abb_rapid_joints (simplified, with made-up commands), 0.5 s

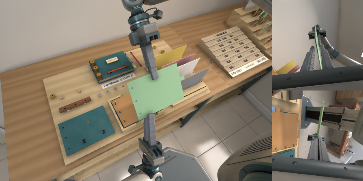R joints 98 3 -107 78 -36 92 -22, 450 75 275, -70 0 -71, -71 0 70, 2. L joints 20 42 -100 111 -122 -93 14, 356 137 181, 68 -26 69, -71 0 70, 20. Torso joints 791. Base. Camera 201 310 695, 45 -30 -84, -47 -88 6
T_ROB_R: MoveAbsJ [97.9,3.0,-106.7,77.8,-36.5,91.8,-22.3], v10, fine, tool0;
T_ROB_R: g_MoveTo 1.9;
T_ROB_L: MoveAbsJ [19.8,41.9,-99.9,110.8,-122.5,-92.7,14.5], v10, fine, tool0;
T_ROB_L: g_MoveTo 19.8;
Set_torso [790.7];
Set_base [0.0,0.0,0.0];

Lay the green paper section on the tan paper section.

T_ROB_R: MoveAbsJ [97.9,2.8,-106.7,77.4,-36.4,92.1,-22.4], v10, fine, tool0;
T_ROB_R: g_MoveTo 0.0;
T_ROB_L: MoveAbsJ [19.8,41.8,-99.9,110.6,-122.5,-92.8,14.6], v10, fine, tool0;
T_ROB_L: g_MoveTo 0.0;
Set_base [0.0,0.1,0.0];
